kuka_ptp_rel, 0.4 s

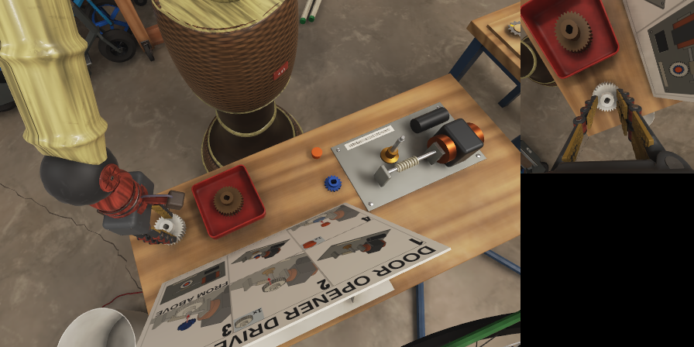R joints 60 35 13 99 0 32 75, 329 -508 45, 1 -1 -100, 71 -71 1, 39. Torso joints 264. Camera 601 -447 643, -31 24 -92, 73 68 -7

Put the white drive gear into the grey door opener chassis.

PTP_REL {A1 -0.10, A2 0.18, A3 0.00, A4 -0.17, A5 -0.05, A6 0.10, A7 0.14}
GRIP(0.0)
